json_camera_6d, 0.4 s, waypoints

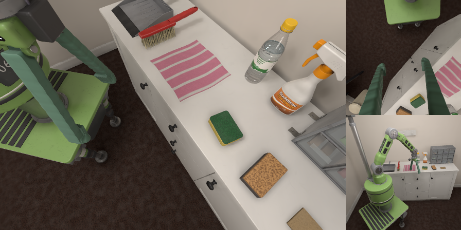R -184 -24 366, 2 46 89, 19 -88 45, 140. Camera 1271, -1 -43 -90
{"arm": {"position": [-0.184, -0.024, 0.366], "rotation": [-0.982, -0.155, 0.104, 0.186, -0.876, 0.446], "gripper": 0.140}}

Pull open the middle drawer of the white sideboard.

{"arm": {"position": [-0.151, 0.030, 0.465], "rotation": [-0.993, 0.016, 0.117, 0.050, -0.842, 0.538], "gripper": 0.121}}
